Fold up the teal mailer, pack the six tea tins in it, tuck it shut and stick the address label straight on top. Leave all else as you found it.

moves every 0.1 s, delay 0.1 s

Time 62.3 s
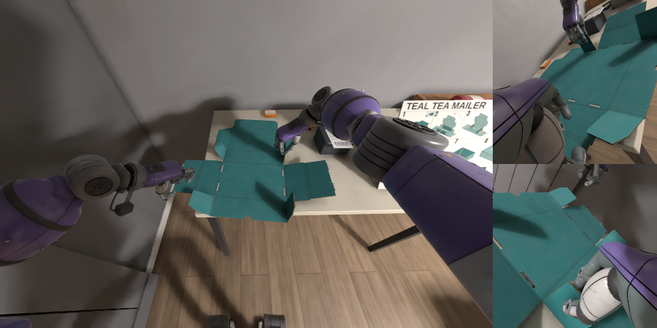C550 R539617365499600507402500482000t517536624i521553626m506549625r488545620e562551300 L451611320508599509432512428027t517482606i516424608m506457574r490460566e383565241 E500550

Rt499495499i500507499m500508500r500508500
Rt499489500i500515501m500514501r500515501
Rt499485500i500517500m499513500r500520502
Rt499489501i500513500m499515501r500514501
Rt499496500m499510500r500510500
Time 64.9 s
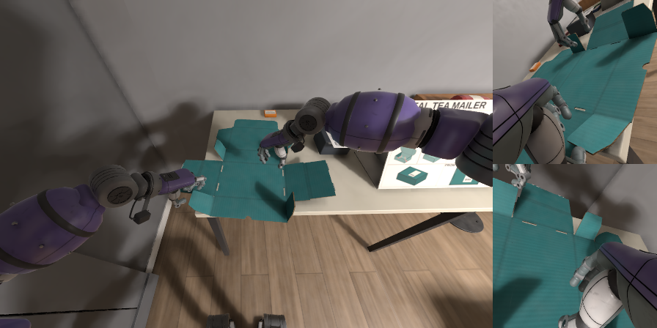C550 R523610343513599491421516560044t515517624i521576626m504576625r488577622e593540289 L458618318508599508428512431027t517482606i516424608m506457574r490460566e387572242 E500550

R477514477490526498500
R482512482492520499500e487503508
R490506490496511500500
R498501498
hold
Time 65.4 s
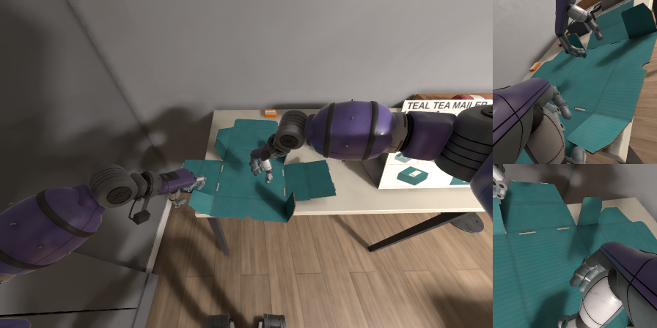C550 R514615334509596475445526579044t515517624i521576626m504576625r488577622e587541292 L458618318509599508428512431027t517482606i516424608m506457574r490460566e387572242 E500550

hold
R502510502499502500500 L495506514500505500500
R505520504499505500500 L491513525500508500500
R506525505500506500500 L495522521500507499500
R504521505500505500500 L503528507
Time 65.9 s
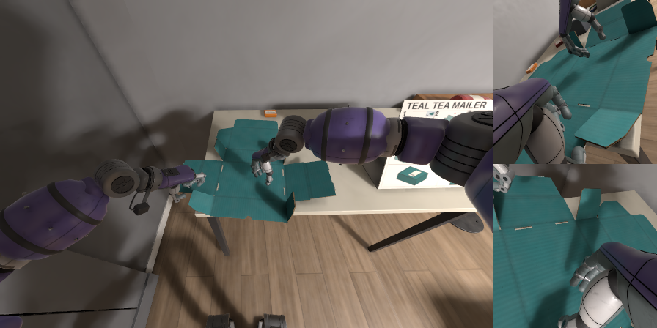C550 R516620335508596474448526582044t515517624i521576626m504576625r488577622e587543292 L455621324509599508424512436027t517482606i516424608m506457574r490460566e388573246 E500550

R502517502 L512521499
R501513500 L517507498
R501508500 L515493499
L511484499
Ri500503500m500503501 L510480500500500498500
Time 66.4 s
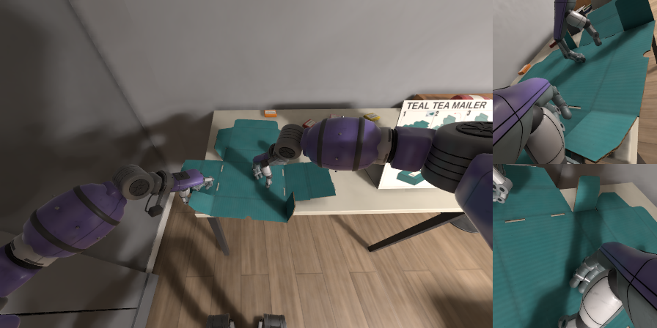C550 R516625337506596474451525583041t515517624i521574625m504574624r488576622e586547292 L461626324510599508423513437027t517482606i516424608m506457574r490460566e393578248 E500550

Ri500504501m500504502 L512479500500500494500
R502506498499500499500 L515481499499500491500
Ri500505501m500505502 L517483499499500489500
Rm500506502 L519486499499500488500
Ri500506501 L521489499499500488500t499500500
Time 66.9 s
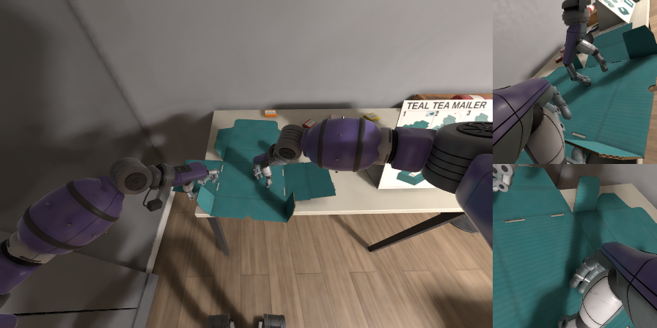C550 R516625337506597475451525584041t515517624i521574625m504574625r488577622e586547292 L468617324521598507425520437027t516482606i516424608m506457574r490460566e393578249 E500550

Rm500507502 L524495498499500490500
Ri500507501 L526501498499500492500
Rm500508502 L527508498499500495500
Ri500507501 L526514499t501501500
Ri500508500m500508502 L524520499
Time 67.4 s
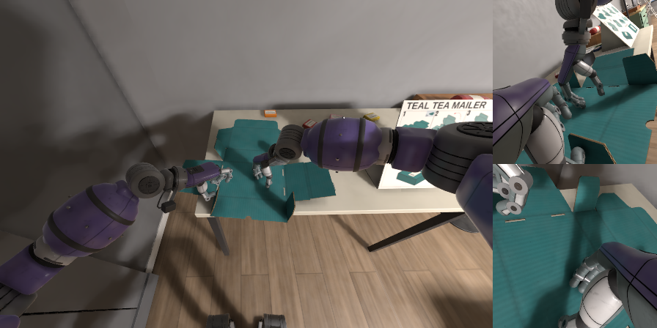C549 R516625337506597475451525584042t515517624i521574625m504574625r488577622e586547292 L481615322536593505429531437027t515482606i516424608m506457574r490460566e398583249 E500550

Rm500509502 L521524499
L515527499
Ri500508501m500509503 L510528500
L505520500
Rm500509503 L501508500
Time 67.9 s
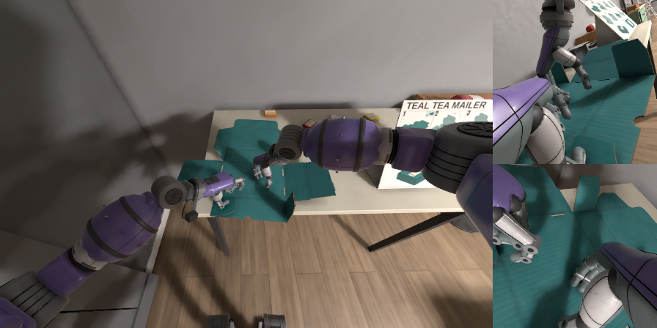C549 R516625337506597475451525584043t515517624i521576625m504575625r488577622e586547292 L491627322537593505429532437027t516482606i516424608m506457574r490460566e407590250 E500550

Ri500507501m500509503 L500494500
L497475501t500502501
Rm500510503 L493453503501500501500
L489446506501500503500
R501507499m500511503 L488460525500499506500
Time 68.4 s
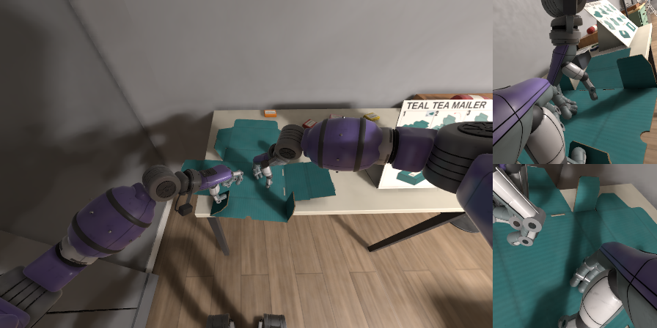C549 R516625337506597475451525584043t515517624i521576626m504575625r488577622e586547292 L489615322534594505428530437028t516483607i516424608m506457574r490460566e404588251 E500550

Rm500511502 L487479546500499507500
L485494557500500508500
L480501558500500508500
Rm500512502 L478504555500500507500
L477505556501499506500
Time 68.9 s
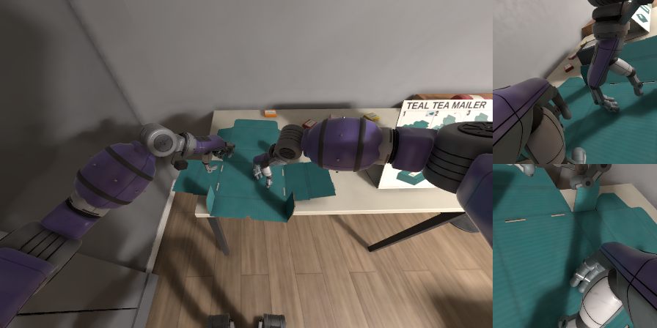C549 R516625336506597475451525584043t515517624i521576626m504575625r488577622e586547292 L480607345522597506426521436028t516483607i516424608m506457574r490460566e408581268 E500550

Ri501507500 L477505556501500507500
L478505556501500507500
L478508555502500506500
L479511550502500505500
Rm500512503 L485509534502500504500
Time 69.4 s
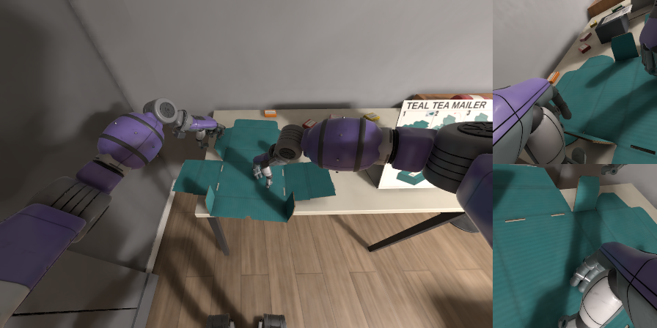C549 R516625336506597475451525584044t515517624i521576625m504576625r488577622e586547292 L469610374512599507423514437028t516483607i516424608m506457574r490460566e420572286 E500550

L494504514
Rm500513503
hold
hold
hold
